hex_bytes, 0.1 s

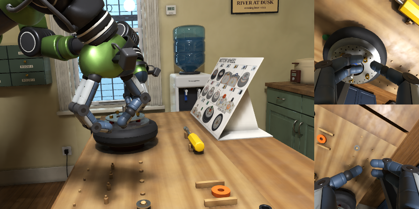R -76 115 413, 0 100 0, -81 0 -59, 16, tips 0 -17 130, 12 16 131, -12 16 131. L -64 162 771, 0 100 0, 49 0 -87, 13, tips 0 16 129, 12 -15 131, -12 -14 130. Base. Camera 284, -1 18 98, 100 4 0

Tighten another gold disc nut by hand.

800800800800800800DE78008008008008008008008008007FF801828800800800F14800800800800800800800800800800800800
